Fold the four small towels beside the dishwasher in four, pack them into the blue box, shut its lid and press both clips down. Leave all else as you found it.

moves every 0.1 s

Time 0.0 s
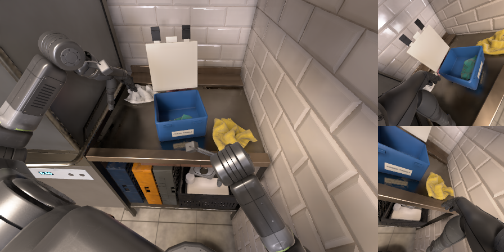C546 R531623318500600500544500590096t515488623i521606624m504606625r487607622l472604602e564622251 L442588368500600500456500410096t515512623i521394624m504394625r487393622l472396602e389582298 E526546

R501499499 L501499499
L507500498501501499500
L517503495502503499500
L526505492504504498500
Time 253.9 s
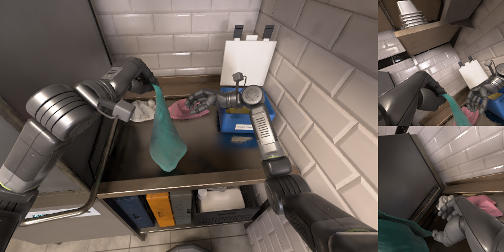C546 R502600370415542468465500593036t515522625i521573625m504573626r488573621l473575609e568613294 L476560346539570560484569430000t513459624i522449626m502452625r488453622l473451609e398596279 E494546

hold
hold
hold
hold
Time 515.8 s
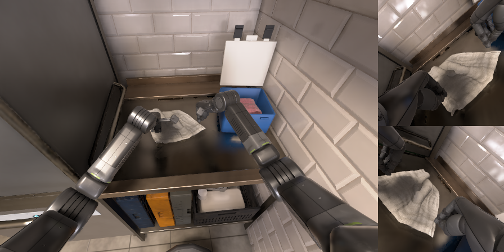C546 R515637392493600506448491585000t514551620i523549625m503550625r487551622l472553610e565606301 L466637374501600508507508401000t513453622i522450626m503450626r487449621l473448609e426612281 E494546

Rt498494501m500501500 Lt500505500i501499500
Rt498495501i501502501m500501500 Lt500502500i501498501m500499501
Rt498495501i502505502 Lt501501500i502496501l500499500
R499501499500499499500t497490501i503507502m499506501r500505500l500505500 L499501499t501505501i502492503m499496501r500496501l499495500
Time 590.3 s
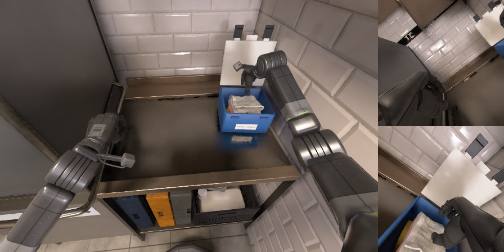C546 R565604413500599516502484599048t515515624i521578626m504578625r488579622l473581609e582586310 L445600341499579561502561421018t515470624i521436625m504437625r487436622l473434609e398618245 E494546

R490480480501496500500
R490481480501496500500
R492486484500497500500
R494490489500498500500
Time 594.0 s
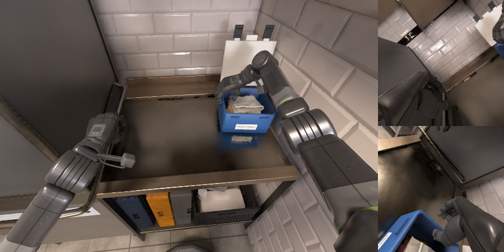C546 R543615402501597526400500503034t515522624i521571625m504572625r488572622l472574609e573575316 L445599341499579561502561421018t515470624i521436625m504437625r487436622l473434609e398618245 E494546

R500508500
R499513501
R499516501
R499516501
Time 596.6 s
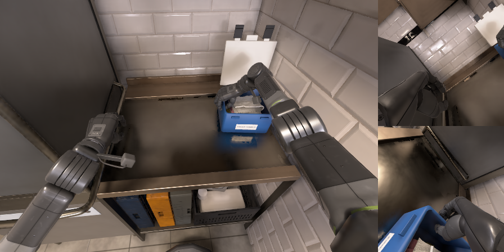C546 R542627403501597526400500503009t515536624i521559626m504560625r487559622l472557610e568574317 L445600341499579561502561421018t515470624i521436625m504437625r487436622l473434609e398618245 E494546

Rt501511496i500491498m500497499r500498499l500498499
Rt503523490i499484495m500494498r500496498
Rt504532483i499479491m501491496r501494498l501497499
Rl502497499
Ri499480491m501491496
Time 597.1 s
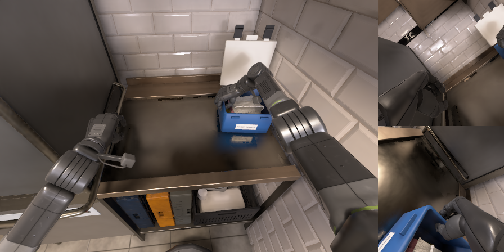C546 R542627403501597526400500503004t515539623i521558625m504558624r488558622l472558609e568574317 L445600341499579561502561421018t515470624i521436625m504437625r487436622l473434609e398618244 E494546

Rt504531484l501497499
Rr500495498
R501499499i503480492m500492497
hold
hold
hold
Ri504479491
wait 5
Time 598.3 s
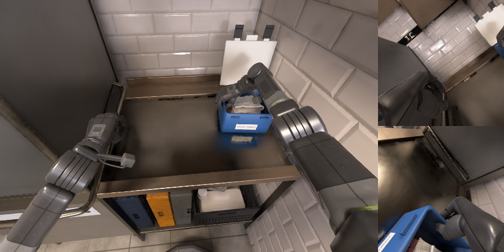C546 R542627403501597526400500502004t514539623i516557625m504558625r487558621l471557609e568574317 L445600341499579561502561421018t515470624i521436625m504437625r487436622l473434609e398618245 E494546

R496499496
R491499492500500500500
R484499486
R478498482500498501500t506533483m500494497r500497499l500499500
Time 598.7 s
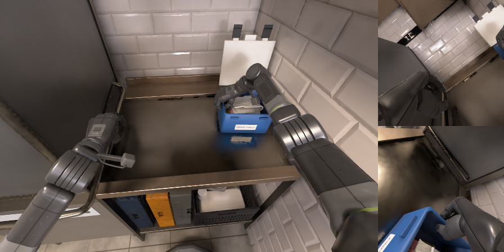C546 R540627400501597526400501502004t513537624i516556625m504557624r487557621l472556609e570580314 L445600341499579561502561421018t515470624i521436625m504437625r487436622l473434609e397618244 E494546

R475498479
R474498480500498501500
R474498480499497501500
R474498481499496501500
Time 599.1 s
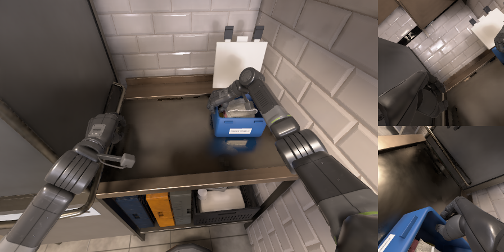C546 R531627394500597526400500499004t513537624i516556625m504557624r487557621l471556609e573589311 L445599341499579561502561421018t515470624i521436625m504437625r487436622l473434609e397618244 E494546

R475498481500496500500
R475498481500496501500e500508495
R475498481499496501500t507534483i503480491l500499500
R474498481499496501500
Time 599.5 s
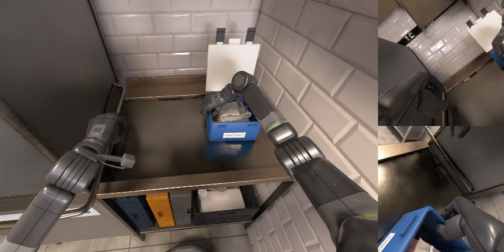C546 R523627387499597526400501494004t513537624i518556625m504557624r487556621l471556609e573593308 L445600341499579561502561421018t515470624i521436625m504437625r487436622l473434609e397618244 E494546

R474499480500495501500
R475499480500495500500t505535482i497485494m500496498l502498500
R475499480499495500500t504534482i496487494r500499500
R475499480499495501500
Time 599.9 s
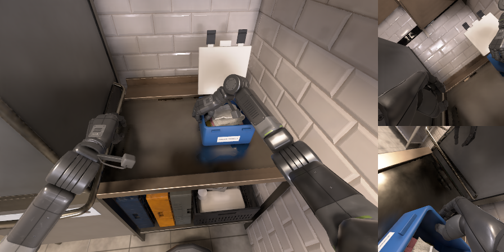C546 R515627381498596526401501489004t514537624i521556625m503556624r487556621l472555609e572596307 L445600341499579561502561421018t515470624i521436625m504437625r487436622l473434609e397618244 E494546

R474499480499495501500t506535482i499483492l500499500
R474499480499495501500
R475499480500495500500
R475500480500495500500t504534482i496485493r501497499
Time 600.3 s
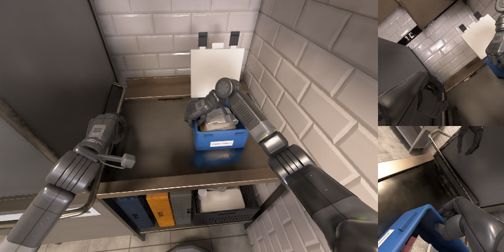C546 R506627374496596526401501483004t517537624i525556625m503556624r487555621l472554609e570598306 L445600341499579561502561421018t515470624i521436625m504437625r487436622l473434609e397618244 E494546

R474500479499495501500
R475500479499495501500
R476499480499495500500i496483493
R477499481499495500500
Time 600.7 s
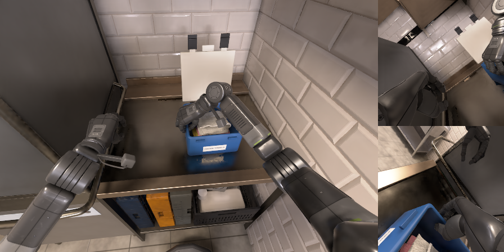C546 R498627367495597525403501477004t516538624i522557625m503556624r488555621l472554609e567601305 L445600341499579561502561421018t515470624i521436625m504437625r487436622l473434609e398618244 E494546

R476499481499495501500i498481492
R474499479500495501500i500480491r500498499
R474499478500494500500
R476499480500495500500t503533483i496482492m501497499
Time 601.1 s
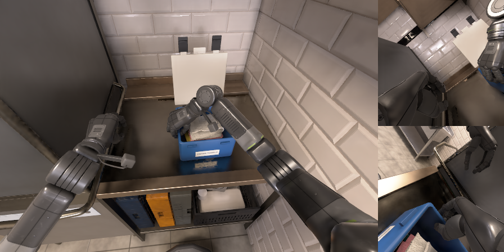C546 R489627360493597525404501471004t518537624i526557626m503555623r488553620l472554609e563602304 L445600341499579561502561421018t515470624i521436625m504437625r487436622l473434609e397618244 E494546

R481500484499496500500
R486500488499496501500
R491500492
Rt501534482m500498499
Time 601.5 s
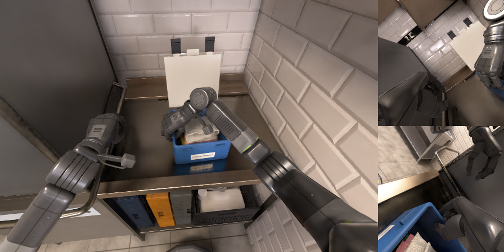C546 R485627357492596525405500468004t518537624i525557626m504555623r488553620l472554609e561603304 L445600341499579561502561421018t515470624i521436625m504437625r487436622l473434609e397618244 E494546

hold
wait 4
Rt501533483i495481491m500499500r500498500
hold
Rt500518493i498490496m500499500r500499500
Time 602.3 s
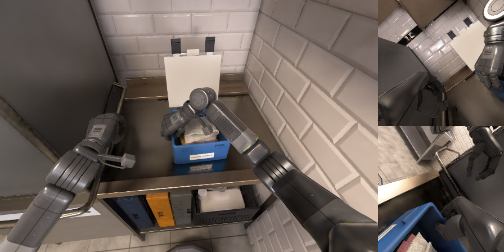C546 R484627357492597524406500467004t515538623i518557625m504556624r487553621l472554609e561603304 L445600342499579561502561421018t515470624i521436625m504437625r487436622l473434609e397618244 E494546

Rt502499500i505499500m500499499r500500499
R497499499t503498500i506500500m500500499r500501499l500501500
R499499498t502499500i503501500m500501499r500502500l500502500
R500499498t501500500i502502500m500503500r500503500l500503500
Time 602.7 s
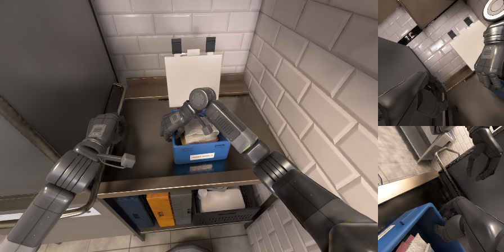C546 R484627356491597524406500467009t517533624i524558626m504556623r487554620l472555609e561603304 L445600342499579561502561421018t515470624i521436625m504437625r487436622l473434609e398618244 E494546

R501499499t501499500i501503500m500504501r500504500l500504500
R502499500500500500500t500493500i500509500m500510501r500510501l499511500
Rt499487500i499512500m500514502r500510501l499516500
Rt498490500i497510500m500510501r500511501l500514500
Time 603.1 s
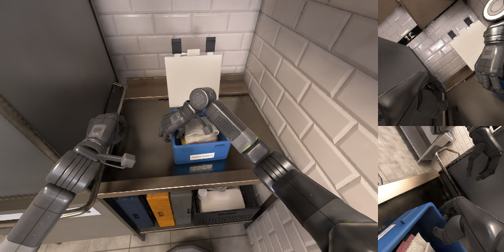C546 R485627357491597524406500467029t517525624i524568626m504568625r487564621l471568609e561603304 L445600342499579561502561421018t515470624i521436625m504437625r487436622l473434609e398618245 E494546

R502499500i497505500r500509501l501509500
Rt499499500m500501500
Rm500501500
Ri499500500
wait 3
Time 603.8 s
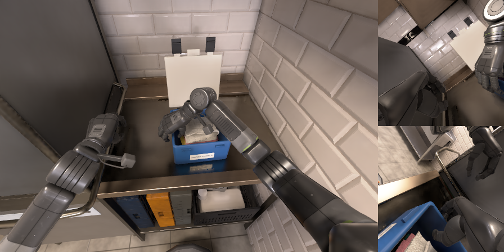C546 R485627357491597524406500467035t515522624i521571626m504571625r487572622l473574609e562603304 L445600342499579561502561421018t515470624i521436625m504437625r487436622l473434609e398618245 E494546

hold
R502498499
hold
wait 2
R500488498499502500500t500498500i500503500m500503500r500503500l500503500
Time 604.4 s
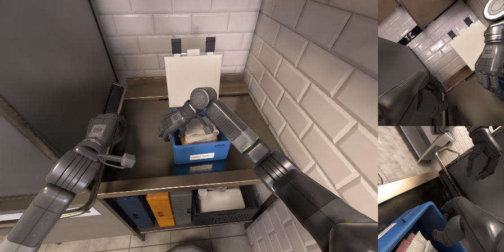C546 R485627357491597524406500467035t515522624i521571626m504571625r487572622l473574609e562603304 L445600342499579561502561421018t515470624i521436625m504437625r487436622l473434609e398618245 E494546

R499476498498505499500
R499467499497507499500r500503500
R501465500496509500500
R504466503496513501500e504487509
